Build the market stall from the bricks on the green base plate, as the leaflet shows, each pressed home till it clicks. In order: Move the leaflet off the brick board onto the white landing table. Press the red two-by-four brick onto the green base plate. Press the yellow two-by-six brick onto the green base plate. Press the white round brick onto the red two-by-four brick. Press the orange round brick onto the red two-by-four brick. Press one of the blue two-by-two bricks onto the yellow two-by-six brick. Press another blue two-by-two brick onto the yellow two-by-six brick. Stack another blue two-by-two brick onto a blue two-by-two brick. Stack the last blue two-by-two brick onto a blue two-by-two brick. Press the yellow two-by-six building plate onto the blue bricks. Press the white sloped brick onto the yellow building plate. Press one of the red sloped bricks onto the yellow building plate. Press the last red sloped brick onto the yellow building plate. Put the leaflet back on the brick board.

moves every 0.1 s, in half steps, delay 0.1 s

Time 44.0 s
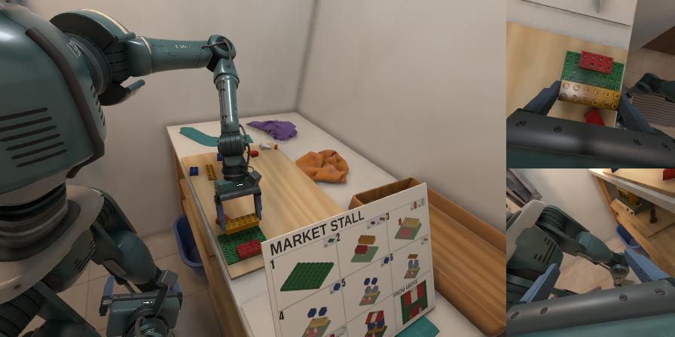C534 R446628324457542580589535530110e414593232 L498625364517591462409500458094e473532445

L497516500
L497530500
L499530501
L499524501500502500500
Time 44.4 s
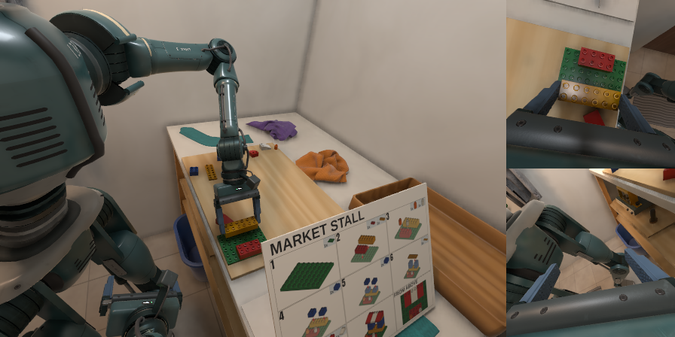C534 R446628324457542580589535530110e414593232 L498629364517591462409500458094e474534445

hold
L500504500500500500500
hold
hold
L500502497
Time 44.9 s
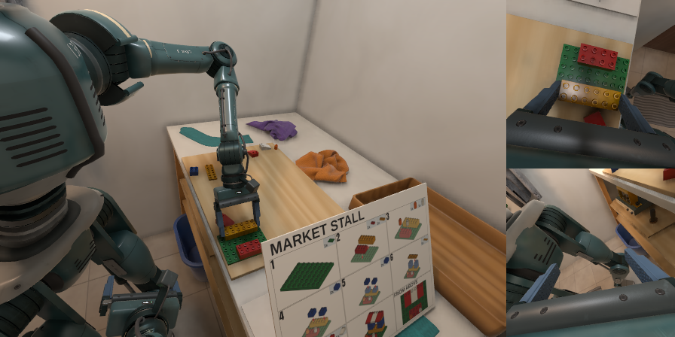C534 R446628324457542580589535530110e414593232 L497631365517591462409500458094e474536444

L501504499
L503504500
L503504503
L500502503
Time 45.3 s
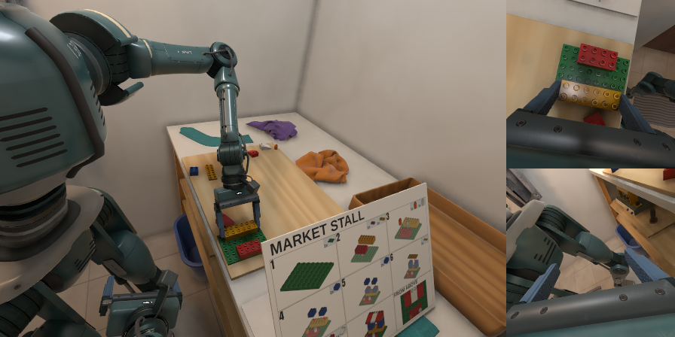C534 R446628324457542580589535530110e414593232 L498632364517591462409499459094e474536443

L497502503
L499502499
L498502496
L500502497
